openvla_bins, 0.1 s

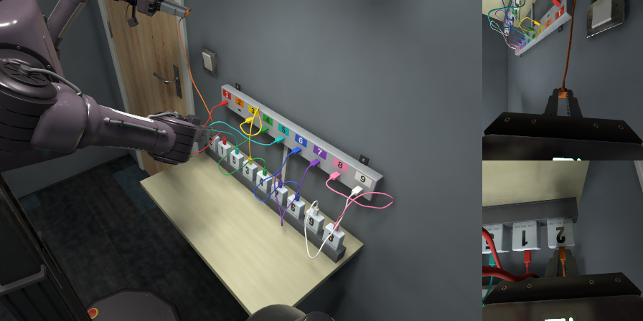R -105 -104 1203, 69 3 73, -62 -50 61, 11. L -176 -447 1017, 94 32 10, 16 -68 71, 15. Base. Camera 796, 0 -77 -63

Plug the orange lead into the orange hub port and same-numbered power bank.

128 128 128 129 127 128 56 128 128 128 128 128 128 1 128 128 128
